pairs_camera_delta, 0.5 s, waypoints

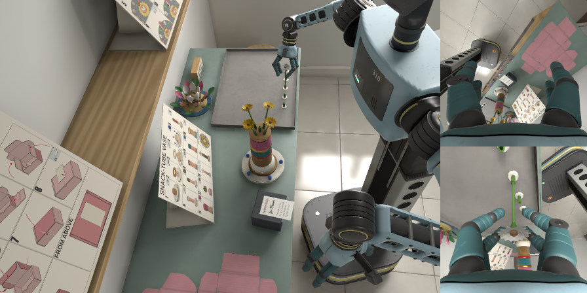R 290 -333 1701, -6 84 54, 89 29 -35, 26, tips 19 -21 131, 19 21 131, -19 21 131, -19 -21 131. L 249 239 796, 14 56 81, -88 45 -16, 112, tips 19 66 131, 19 -66 131, -19 -66 131, -19 66 131. Base. Camera 1362, -14 -56 -81

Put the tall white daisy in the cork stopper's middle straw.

R: position x=+0 y=+0 z=+0 grip=-15 thumb thumb_x=+0 thumb_y=+8 thumb_z=+0 index index_x=+0 index_y=-9 index_z=+0 middle middle_x=+0 middle_y=-9 middle_z=+0 ring ring_x=+0 ring_y=+9 ring_z=+0 | L: position x=+0 y=+0 z=+0 | base forward=+0 left=+0 turn_left=+0.0
